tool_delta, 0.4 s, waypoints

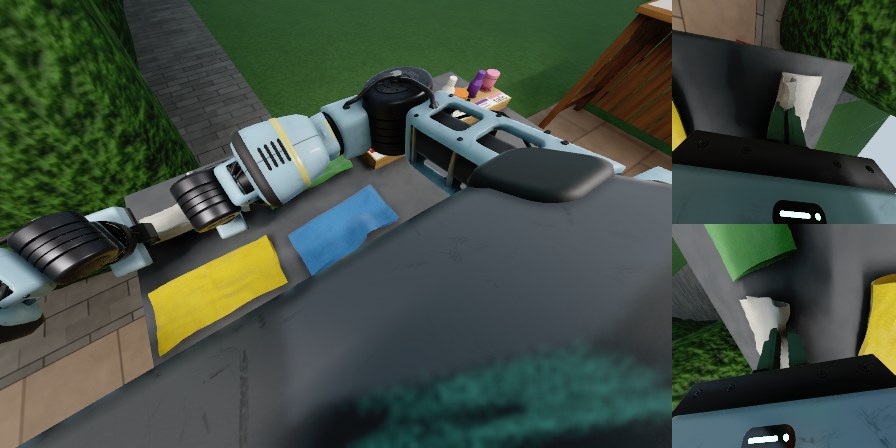R -244 444 283, -28 84 46, 40 53 -74, 11. L -402 441 212, -28 84 47, -40 -54 74, 2. Base. Head -31 61. Camera 1284, 0 87 49, 100 0 0

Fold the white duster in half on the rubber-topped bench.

R501518505500500500495 L500483506500500500498 B500500500
